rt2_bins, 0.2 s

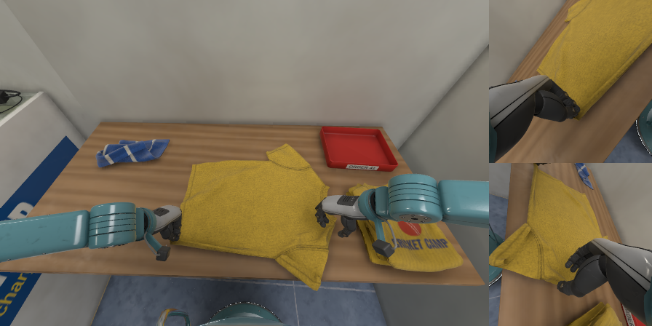R 341 -233 73, -14 -15 -98, 71 67 -21, 31, tips 15 24 124, 21 70 125, 4 70 125. L 327 192 42, -21 5 -98, -94 25 21, 0, tips 14 -47 123, 22 -48 125, 4 -46 124. Base. Head 0 50. Camera 138 0 580, 64 0 -77, 0 -100 0

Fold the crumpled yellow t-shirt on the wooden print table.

0 121 134 128 131 125 99 171 128 128 128 128 128 128 128 128 128 128 128 128 128 128 128 255 128 128 128 128 128 128 128 128 128 128 128 128 128 128
